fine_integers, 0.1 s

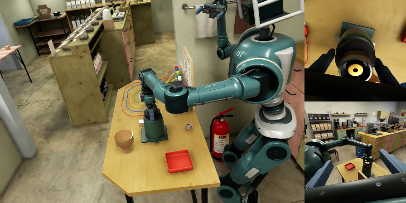R 306 -244 521, 19 98 -7, 96 -18 21, 110. L 517 181 142, 0 0 -100, -37 93 0, 92. Base. Camera 87 1086 798, 36 -78 -51, -93 -35 -12
30586,-24391,52051,-13138,-13338,-14576,11000,51657,18134,14220,-5959,30836,55,9209,0,0,0

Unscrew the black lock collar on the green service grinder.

30578,-24390,52061,-13137,-13339,-14579,11000,51645,18119,14184,1135,31390,57,9209,-18,-9,1
